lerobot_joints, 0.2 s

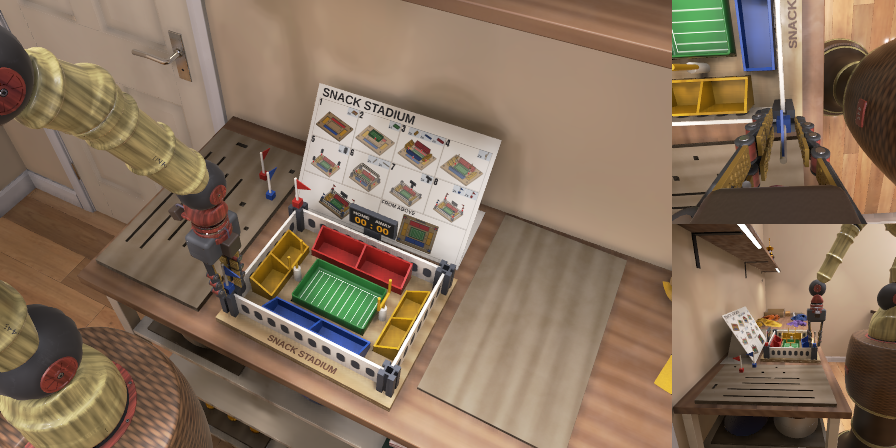R joints 5 -11 42 121 0 27 84, 371 -29 114, 0 0 -100, -100 -2 0, 29. Torso joints 280. Base. Camera -91 -569 1085, 55 34 -76, 51 -86 -1
{"j1.pos": 5.0, "j2.pos": -10.5, "j3.pos": 42.1, "j4.pos": 121.0, "j5.pos": 0.0, "j6.pos": 27.3, "j7.pos": 83.9, "grip.pos": 22, "t1.pos": 279.8, "forward.pos": 0.0, "left.pos": 0.0, "turn_left.pos": 0.0}

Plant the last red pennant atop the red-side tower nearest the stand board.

{"j1.pos": 5.0, "j2.pos": -11.4, "j3.pos": 41.1, "j4.pos": 121.3, "j5.pos": 0.0, "j6.pos": 28.8, "j7.pos": 83.9, "grip.pos": 22, "t1.pos": 279.8, "forward.pos": 0.0, "left.pos": 0.0, "turn_left.pos": 0.0}
